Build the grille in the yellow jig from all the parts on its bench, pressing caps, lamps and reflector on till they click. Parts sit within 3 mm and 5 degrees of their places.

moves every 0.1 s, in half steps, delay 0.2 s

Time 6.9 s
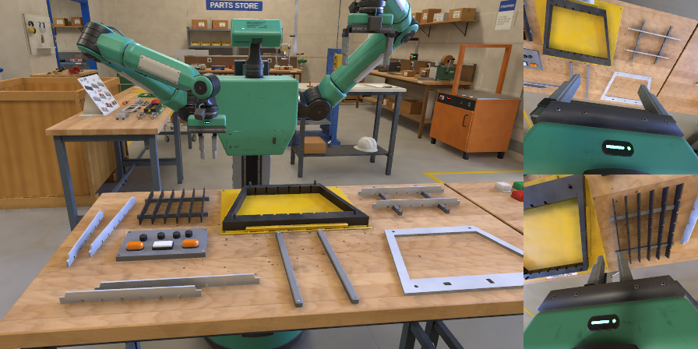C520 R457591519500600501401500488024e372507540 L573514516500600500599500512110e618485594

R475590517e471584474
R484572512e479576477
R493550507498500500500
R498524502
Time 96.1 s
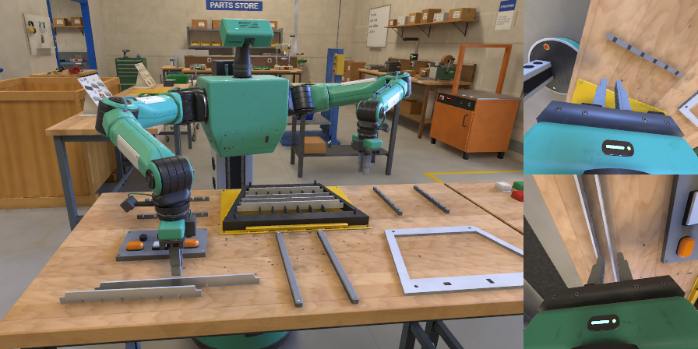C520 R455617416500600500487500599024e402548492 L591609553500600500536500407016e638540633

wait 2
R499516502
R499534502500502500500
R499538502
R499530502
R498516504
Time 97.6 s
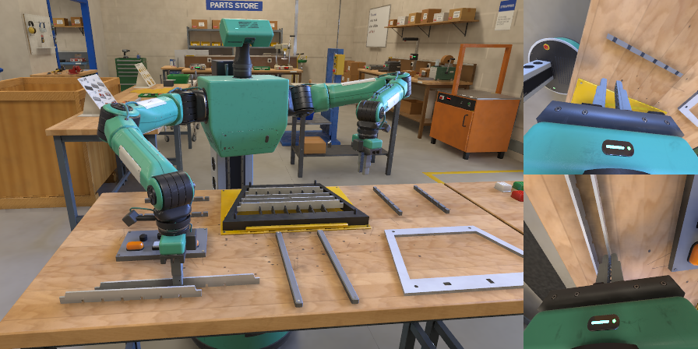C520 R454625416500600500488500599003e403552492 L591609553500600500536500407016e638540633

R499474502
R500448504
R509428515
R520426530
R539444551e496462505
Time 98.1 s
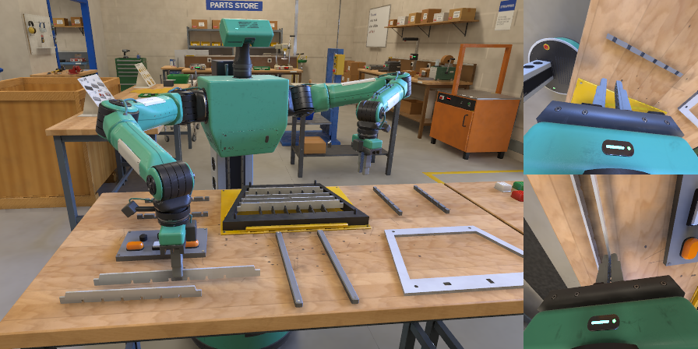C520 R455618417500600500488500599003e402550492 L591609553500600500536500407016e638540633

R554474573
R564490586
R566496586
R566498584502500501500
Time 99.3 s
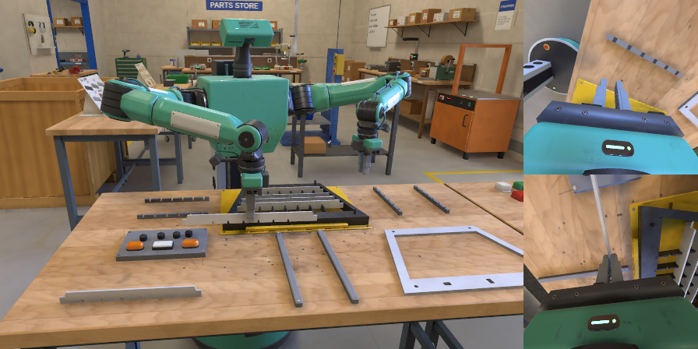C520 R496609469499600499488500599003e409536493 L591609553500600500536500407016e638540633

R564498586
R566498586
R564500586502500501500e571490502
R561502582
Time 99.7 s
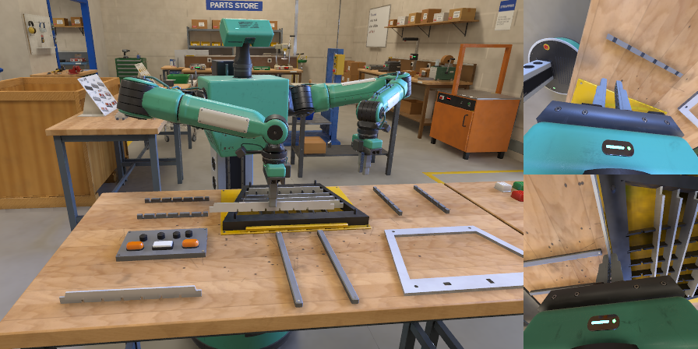C520 R511609487499600499488501599003e422535492 L591609553500600500536500407016e638539633

R554506573500500500500
R534518547
R514528523
R501522509
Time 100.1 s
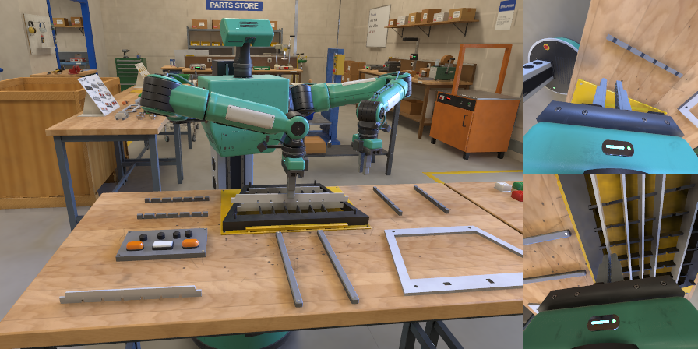C520 R523610501498600499488500599003e433533493 L591609553500600500536500407016e638539633

hold
R499498502
hold
hold
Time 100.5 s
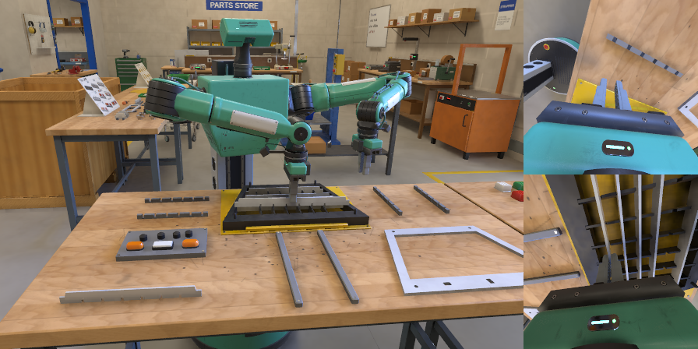C520 R524614503498600500488500599003e436535493 L591609553500600500536500407016e638539633

R496504500
R496508500
R497510501
R499508502
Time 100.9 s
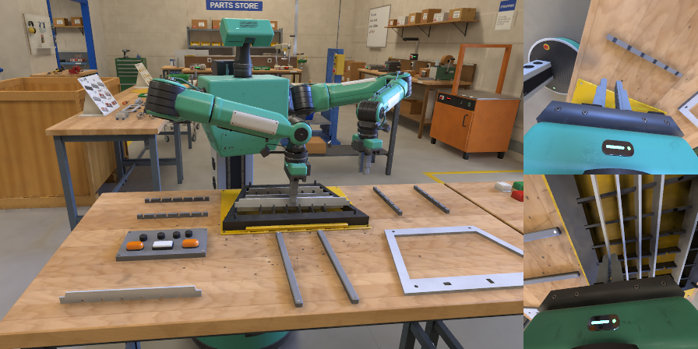C520 R524615503498600500488500599003e436536493 L591609553500600500536500407016e638539633

R499506502
R500504500
R500506500499500497500
R497510501500500496500
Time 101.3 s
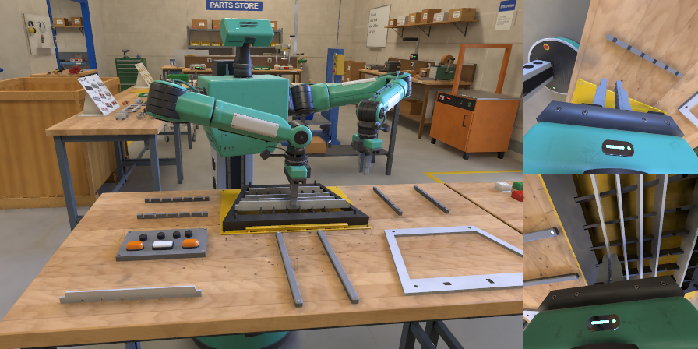C520 R524617503498600500488500599003e437537493 L591609553500600500536500407016e638539633

R497512503
R497510501
R497508501
R497508501
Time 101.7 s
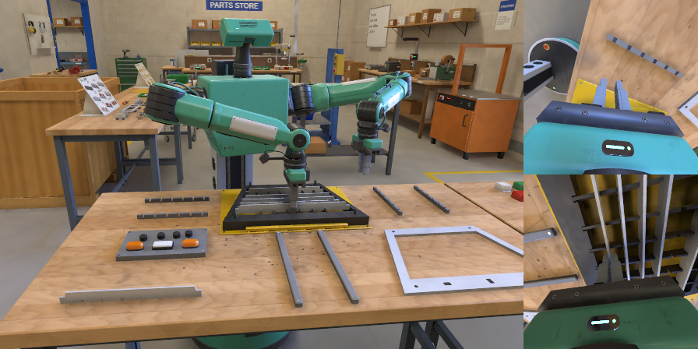C520 R524619503500600500488500599003e436538492 L591609553500600500536500407016e638539633

R497504501
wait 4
R496498500
hold
hold
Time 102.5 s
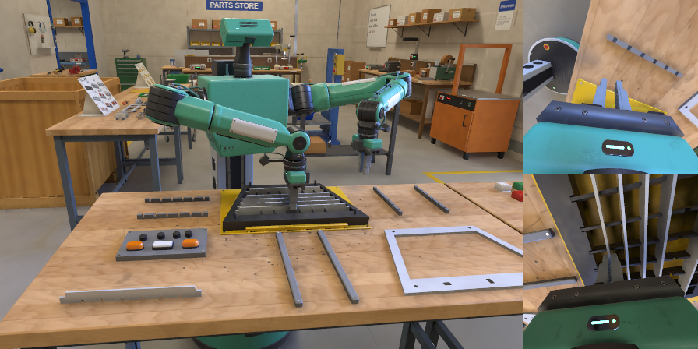C520 R524621503500600500488500599003e436539492 L591609553500600500536500407016e638539633

hold
R497500501500500500513
hold
hold
R497498501
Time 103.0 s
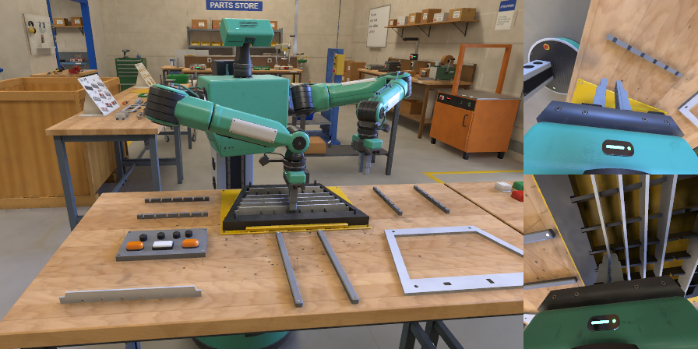C520 R524621503500600500488500599003e436539492 L591609553500600500536500407016e638539633

hold
hold
R496474500 L509498480500502500534
R490452493500500500508 L521500457500504500500
R471454470 L531502431500506500500
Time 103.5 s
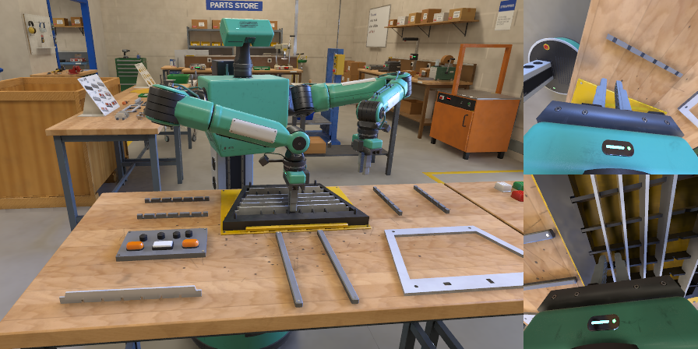C520 R524620503500600500488500599016e436539492 L591609553500600500536500407016e638539633

R450470449 L540502415500510500500
R435484433e434496498 L543502408500510500500e486488429
R425494425e428500500 L547502405498510499500e484488426
R421498421500502500500e428506500 L547500405498510499500e482494425
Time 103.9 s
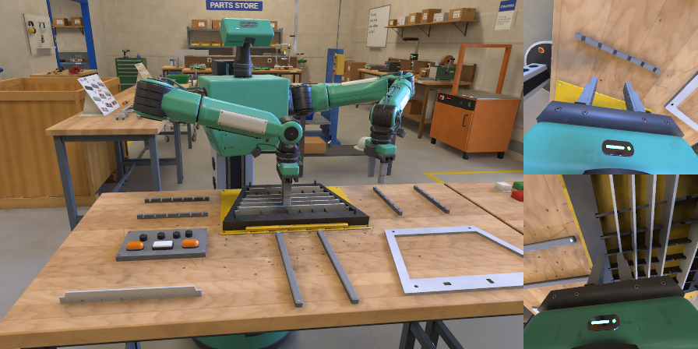C520 R516612495500600500488500599024e428536492 L599610537499600501531501405050e637538622

R421498421e432510502 L546502407498510499500e479500422
R421498421e438512504 L547504405499510497500e475506420
R422500422e443512506 L547502405499510497500e471510418
R423498420e449512507 L547502405498510499500e466512416
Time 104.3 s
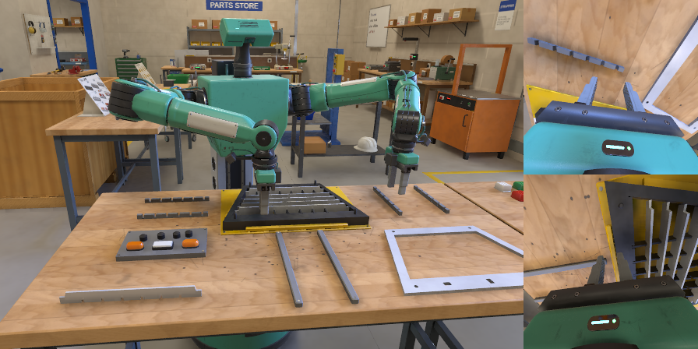C520 R499612477500600500489500599024e412536492 L610611516499600501523501403050e633536607

R422498422e456512507 L548502407498510499500e462516415
R422498422e460512507 L546506413498510499500e458522415
R422498422e466510508 L540510421498508499500
R422498422500502500500 L527522446
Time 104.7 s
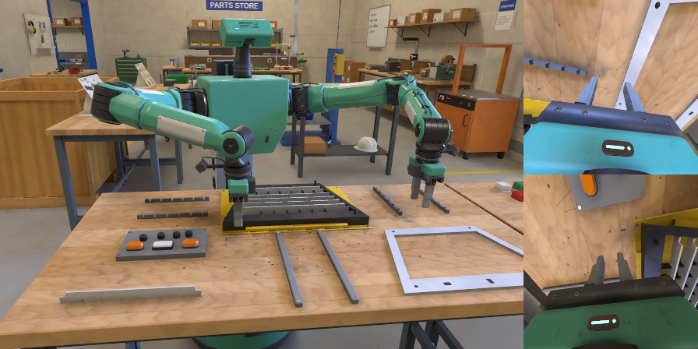C520 R482612460500600500489500599024e400538494 L620612495500600501516501401050e626539589

R424498422 L513530475499502497500
R424496422 L505522493
R424496422
R424498422
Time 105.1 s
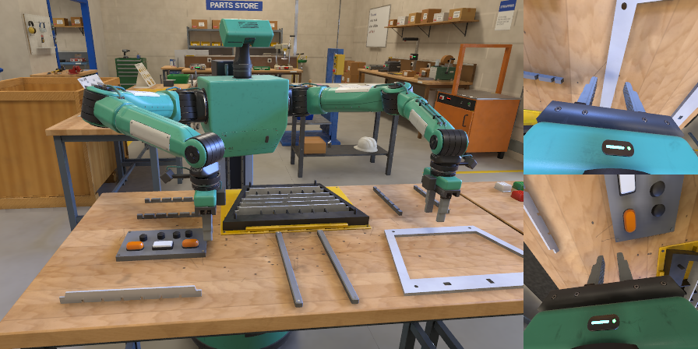C520 R465612442500600501490499599024e392541496 L625618485500600501512501401050e619544577

R424500422
R425498421497502501500
R426498423e526510489
R431500427
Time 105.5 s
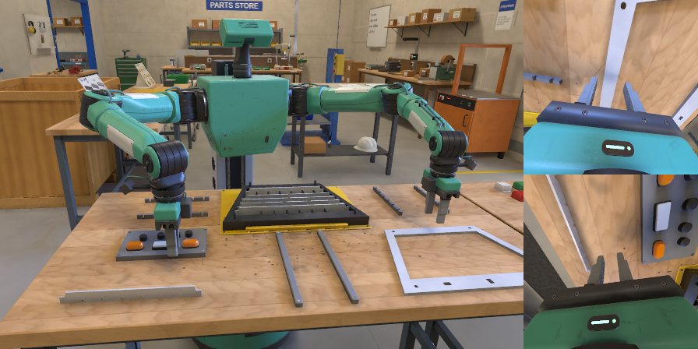C520 R448612424500600501490499600024e390544496 L625618485501600501512500401050e619545577

R437504434
R456520455
R479528478
R494520493
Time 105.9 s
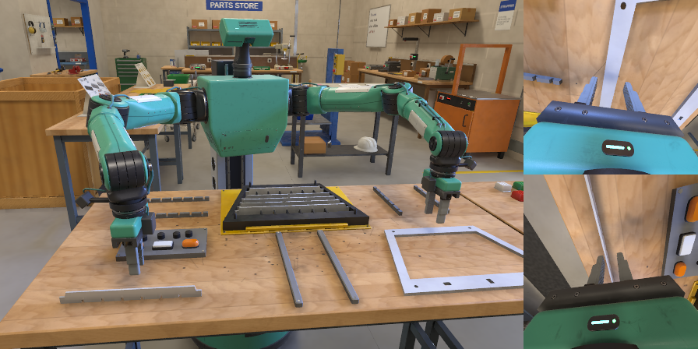C520 R434613409500600500491500600024e395547494 L625618485501600501512500401050e619545577

hold
R500498504
hold
hold
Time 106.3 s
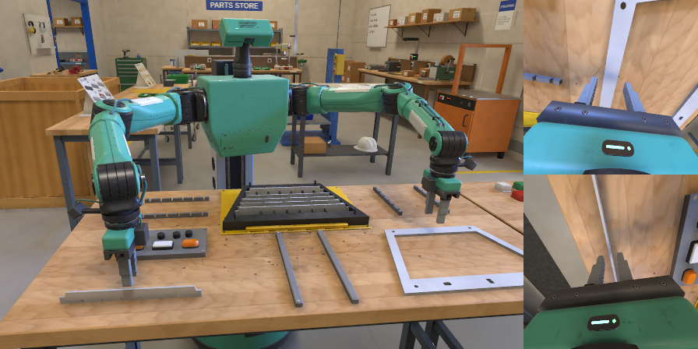C520 R432617407500600500491500600024e398550493 L625618485501600501512501401050e619545577

hold
L500498504
R502496505
hold
L501498503
R501498503
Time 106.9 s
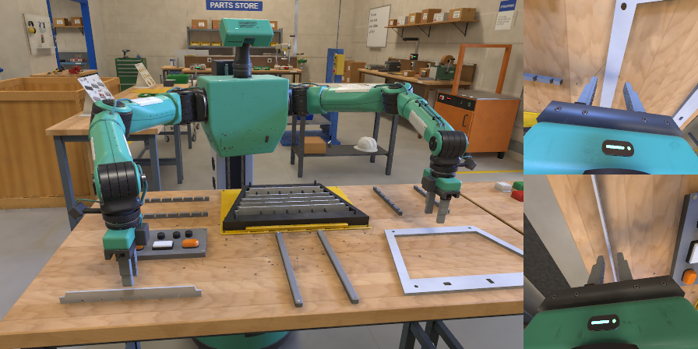C520 R432617407499600500491500600024e398550493 L625618485501600501512501401050e620544577

hold
R499506502
R496522498500498500500
R496534498
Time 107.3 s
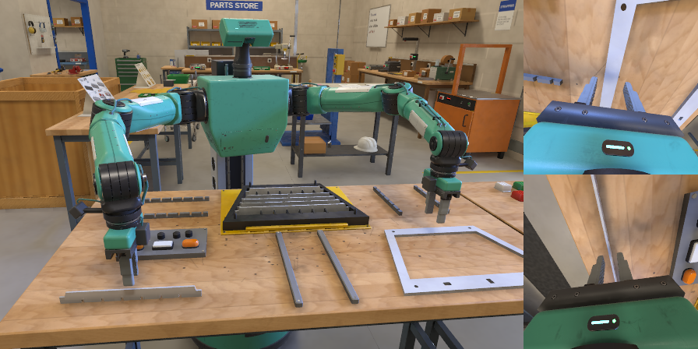C520 R432617407499600500491500600024e398550493 L626618485501600501512501401050e620545577

R498536499
R499526502
R500510504
hold
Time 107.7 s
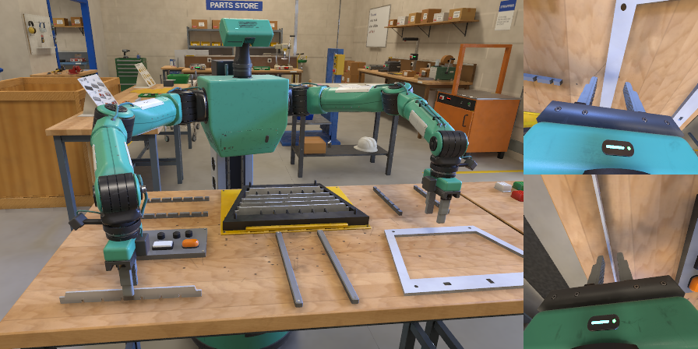C520 R432625406499600500490500599024e399554493 L626618485501600501512501401050e620545577

hold
R499496502500500500476
R499498502
hold
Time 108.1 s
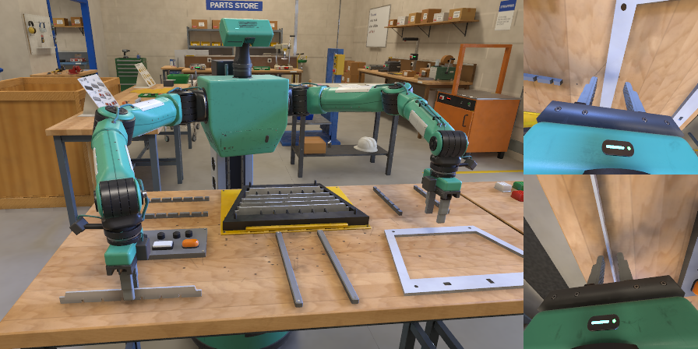C520 R432625406499600500490500599024e399554493 L626618485501600501512500401050e620545577

hold
hold
hold
R500476504
R502450505
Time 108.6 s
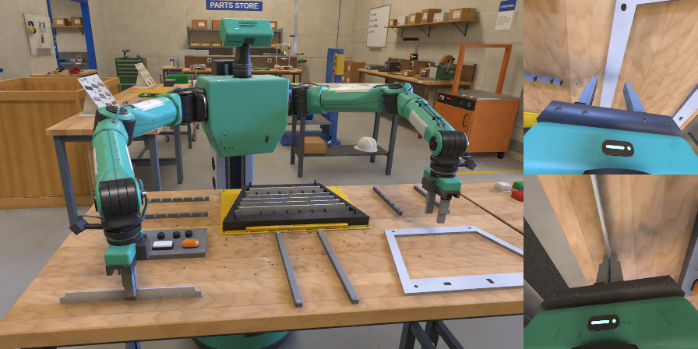C520 R432625406499600500490500599003e399554493 L626618485501600501512500401050e620545577

R507428514
R515424530
R532444553
R551470576
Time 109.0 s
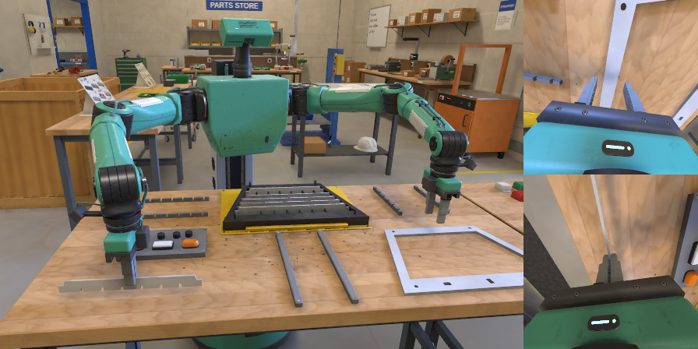C520 R433616407499600500490500599003e398550493 L625618485501600501512501401050e620545577

R557488585e470478514
R560496588e477480512
R560498590
R560500590502498501500
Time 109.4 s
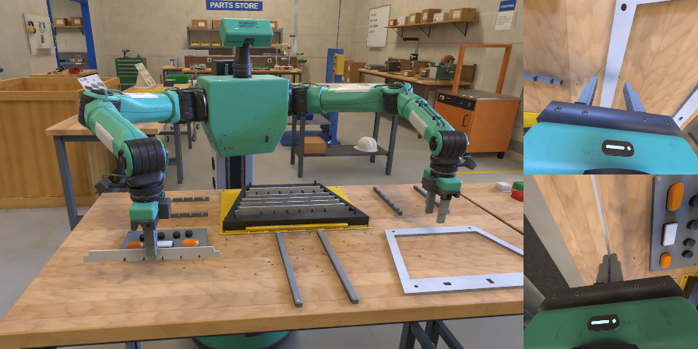C520 R444608424499600499490500599003e387542498 L625618485501600501512501401050e620545577

R560498588
R561498591
R561498591
R560500588e517488496
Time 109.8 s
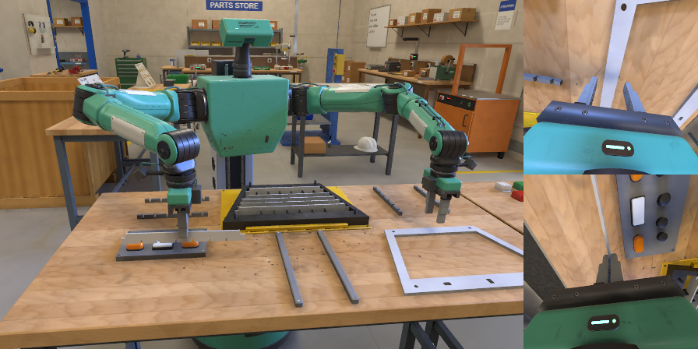C520 R456608440499600500489500599003e385540499 L626618485500600501512501401050e620545577

R560500588
R559498588
R560498590
R559498588500500500500
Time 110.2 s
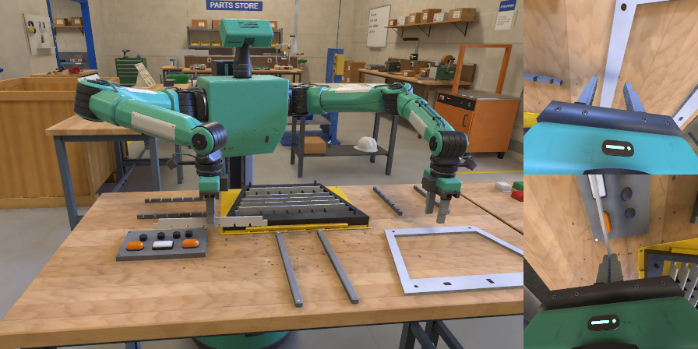C520 R471608462499600500489500599003e388537498 L626618485500600501512501401050e620545577

R559498588
R560498588e549486488
R560498588e559484488
R560498588e564488488
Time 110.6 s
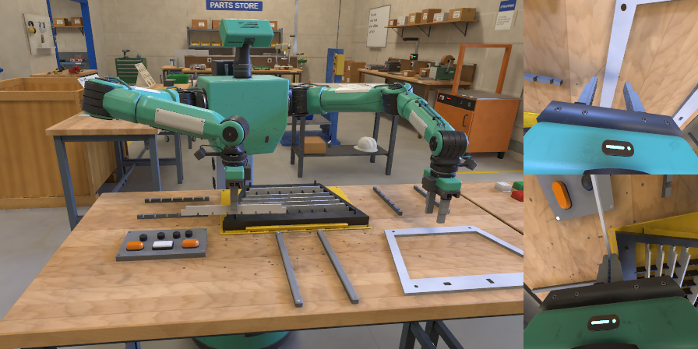C520 R483608479499600499489500599003e394536496 L626618485501600501512501401050e620545577

R559498588e567492489
R558498590e573492492
R557498587e576490495
R559498588500498500500
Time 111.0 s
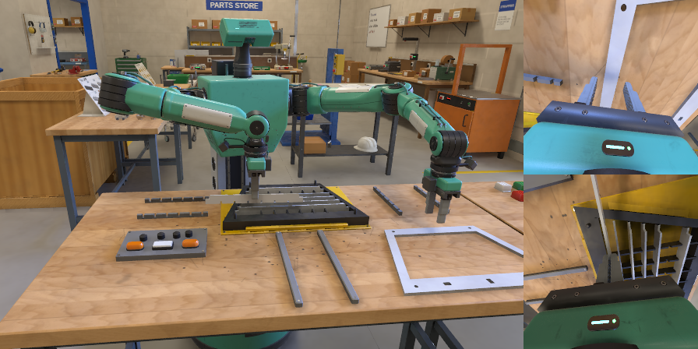C520 R496608498499600499489500599003e407532494 L626618485500600501512500401050e620545577

R559498588
R556500589
R554502583
R548508572
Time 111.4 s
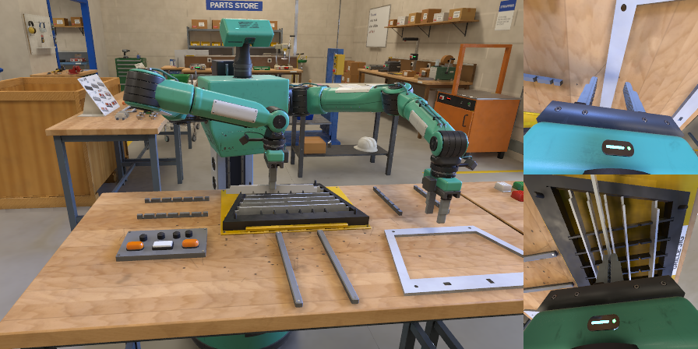C520 R510608517498600499488501599003e425529494 L626618485500600501512501401050e620545577

R530520547
R512528523
R501520509
R498506504500500500500
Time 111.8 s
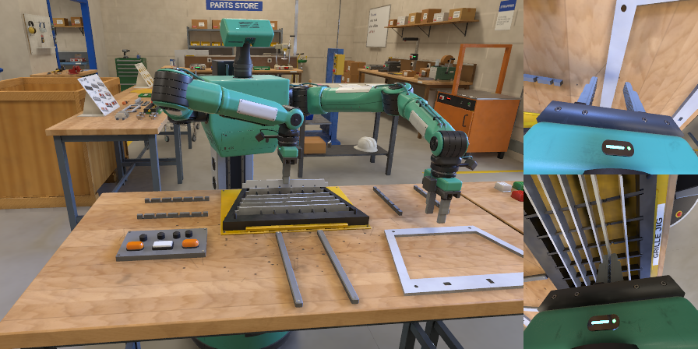C520 R521612532498600499488501599003e442531495 L626618485500600500512500401050e620545577

hold
hold
hold
hold
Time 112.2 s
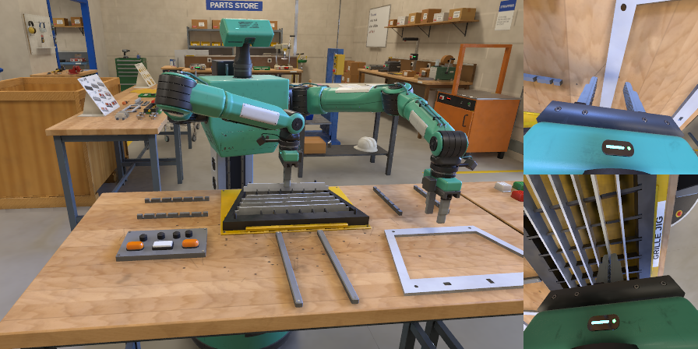C520 R521613533498600499488500599003e442532495 L626618485500600501512501401050e620545577

R496498498
R494498498
hold
hold
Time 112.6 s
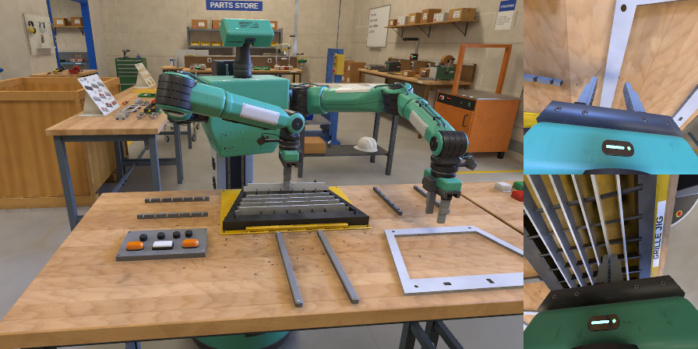C520 R521613532498600499488500599003e442532495 L626618485500600501512500401050e620545577

hold
R497506503
R497512503 L497500501
R498512504 L497512501
R499508502 L497526501
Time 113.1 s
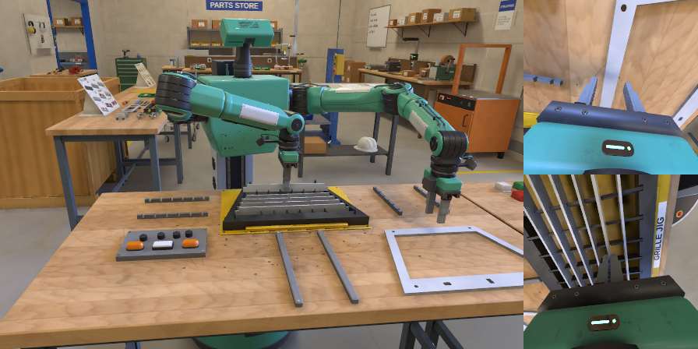C520 R520615533498600499488500599003e442532495 L626618485500600501512500401050e620545577

R500506500 L498536499
R500504500501500498500 L498538499
R499506502 L496534500
R497510501502500496500e496504498 L496524500497502501468
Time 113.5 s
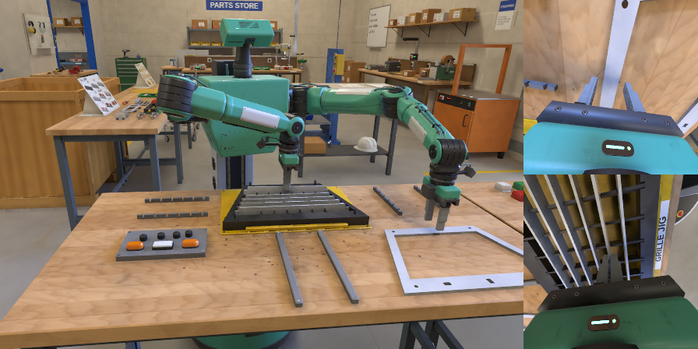C520 R521617533499600500488500599003e443534495 L626626485500600501512501401050e619549576

R495510502e496504498 L497510501
R495510502 L499500502500500500500
R497510501
R497508501 L497498501
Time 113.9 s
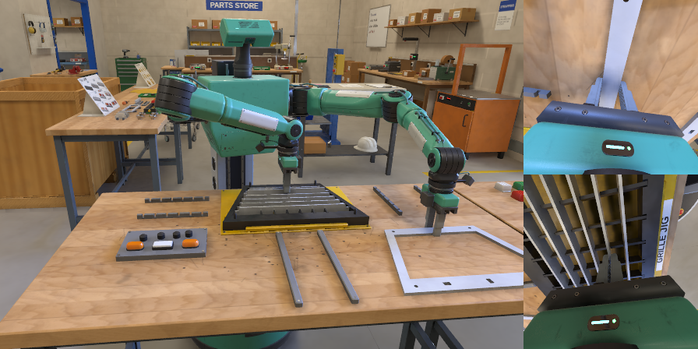C520 R521619533500600500488500599003e442534494 L626630485500600500512500401031e619551576

hold
hold
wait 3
L495496502
hold
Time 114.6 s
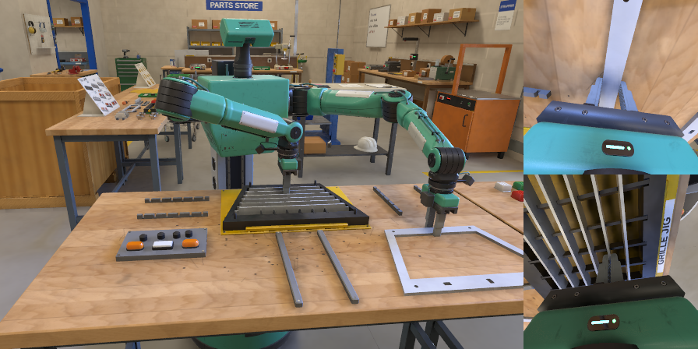C520 R521620533500600500488500599003e443535494 L626630485500600500512500401031e619551576

L496496500
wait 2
R498500499500500500513
hold
R497500501
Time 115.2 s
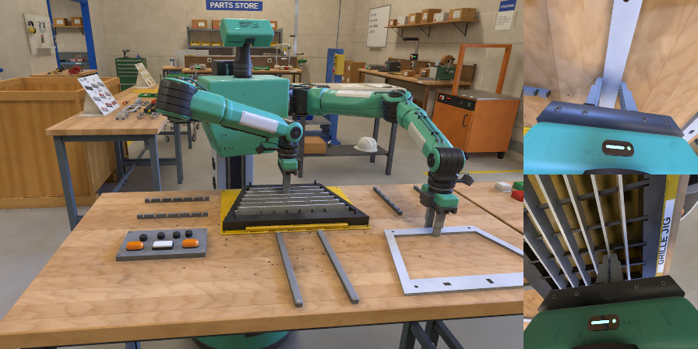C520 R521620533500600500488500599003e443535494 L625630485500600500512500401031e619551576

hold
hold
hold
hold
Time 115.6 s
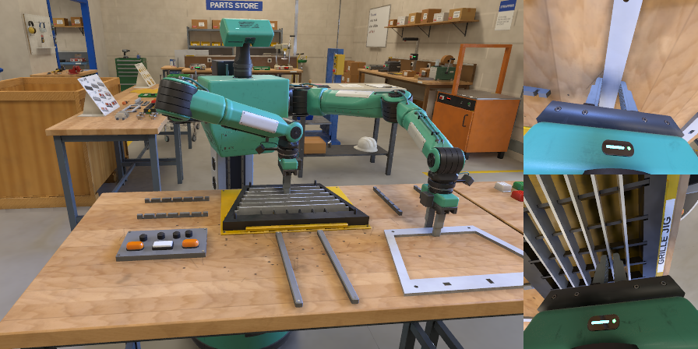C520 R521620533500600500488500599016e443535494 L625630485500600500512500401031e619551576

hold
R496474500 L497474503e494486493
R490452493500500500516 L496448505
R469454476 L483426508
R447470456 L469420517
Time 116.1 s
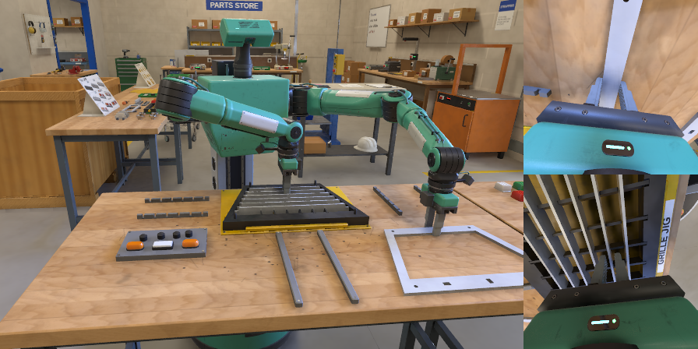C520 R521619532500600500488500599016e442534494 L626628485500600501512501401031e619550576

R430484440 L445440533e516462533
R419494429 L421470547e519470536
R416500426 L409490557e519480536
R418500426 L409494557e515486530
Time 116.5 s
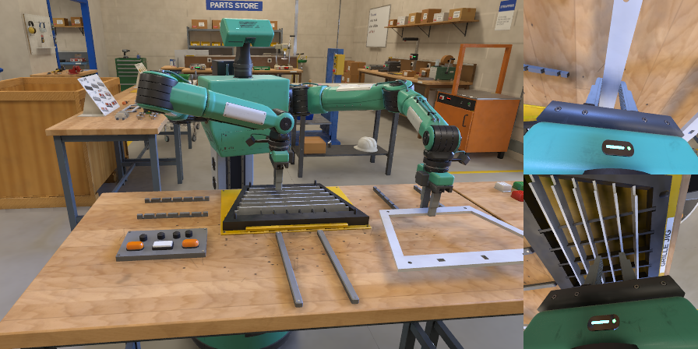C520 R511612523500600501488499599032e427531493 L619614489500600501512501401031e621541581

R418498426 L409496557e511488524
R417498428 L409498557e507490518
R416498426 L406498558e505492513
R418498426498500499500 L406498558e501490507
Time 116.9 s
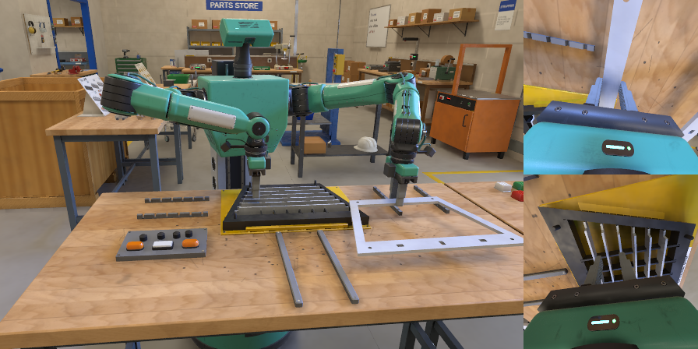C520 R493612507500600501488499599032e405533494 L600613501500600501512501401031e625537588

R418498426 L409496557e498486504
R418500426 L409498557
R418500426 L408498559
R418500426e448508526 L408498559
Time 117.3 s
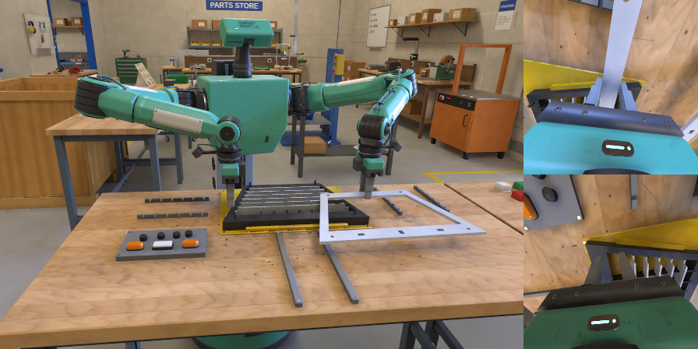C520 R475612491501600501488500599032e385536500 L580613513500600501512501401031e626534591

R423498431 L409496557
R432500439 L409496555e478484471
R453514458 L409498557e475480468
R474524478 L409498557
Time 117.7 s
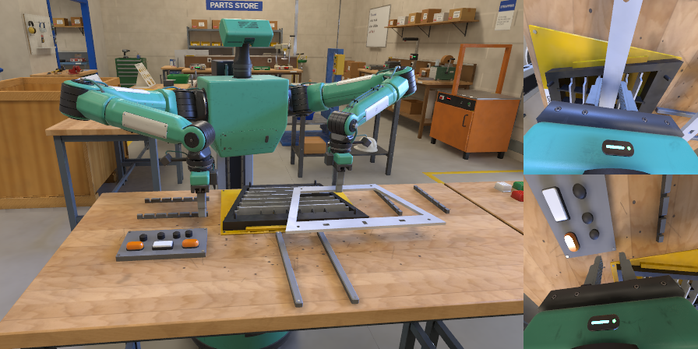C520 R457612475501600501488499599032e372539506 L560613526500600501512501401031e624532588

R490518493 L410498558
L411498556
R501498503 L411496556e453484447
L417496554e446484447
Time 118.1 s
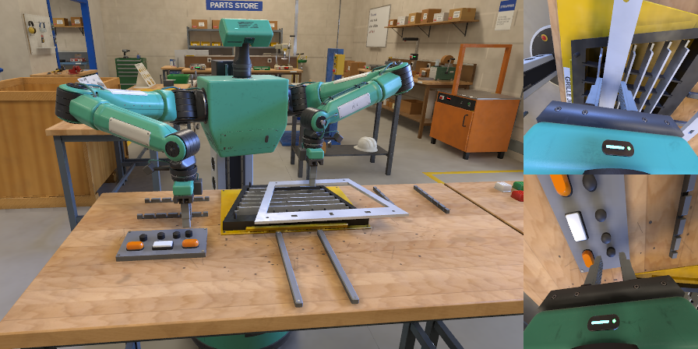C520 R450616468500600501488499599032e368541507 L539613538500600501512501401031e617528580

L434498544e455490457
L455498529497502501500e467494471
L478496517
hold
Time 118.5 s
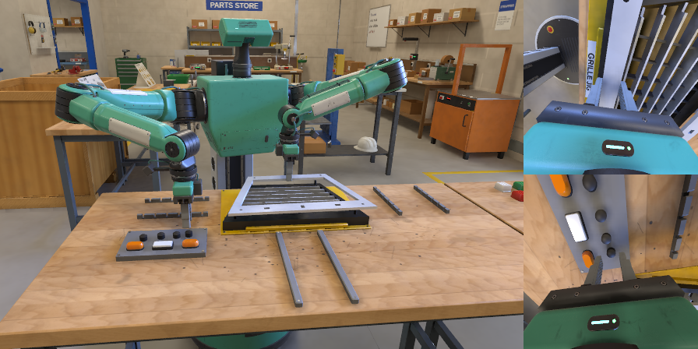C520 R450616468500600500488500599032e368541507 L522613549500600501512501401031e607525569

hold
hold
hold
L500498500494500498500
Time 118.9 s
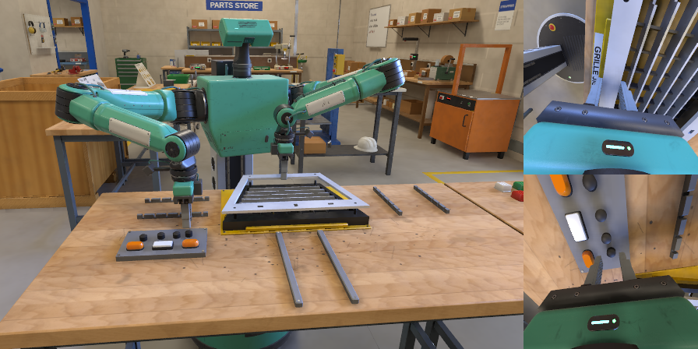C520 R450616468500600500488500599032e368541507 L519613551499600501512501401031e604524567

R503496503
R505496504 L501496503
hold
hold
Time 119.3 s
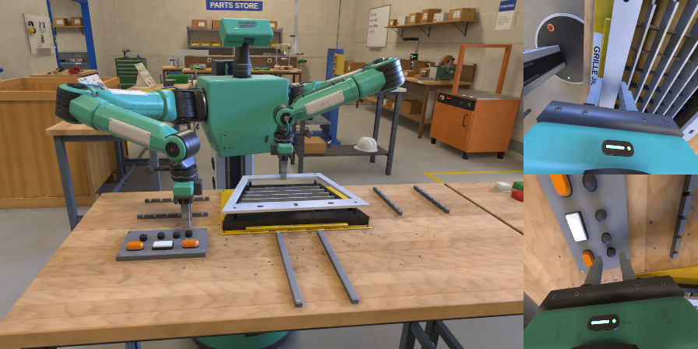C520 R450616468500600500488500599032e369541507 L518613551500600500512500401031e604524567

hold
R500518504 L502508501495502502500
R500536504 L504518502
R501540503499500502500 L504520502496500500500
